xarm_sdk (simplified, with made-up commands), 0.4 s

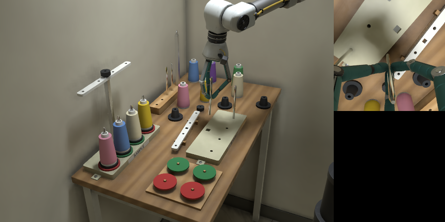R 497 -219 126, 8 0 -100, 96 26 8, 3, tips 0 -9 198, 8 4 198, -5 3 198. Base. Camera -1 799 714, 48 -72 -50, -84 -54 -4
arm.set_servo_cartesian([496.8, -219.3, 126.2, 175.4, 1.3, 105.2])
arm.set_gripper_position(13)
arm.move_thumb(0.0, -8.5, 198.1)
arm.move_index(7.6, 4.2, 198.5)
arm.move_middle(-5.1, 3.3, 198.5)
base.move(0.0, 0.0, 0.0)

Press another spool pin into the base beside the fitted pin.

arm.set_servo_cartesian([423.9, -206.5, 113.8, 175.5, 1.3, 105.2])
arm.set_gripper_position(5)
arm.move_thumb(0.0, 1.8, 194.6)
arm.move_index(-7.2, -4.7, 191.7)
arm.move_middle(9.3, -4.7, 191.9)
base.move(0.0, -0.1, 0.0)
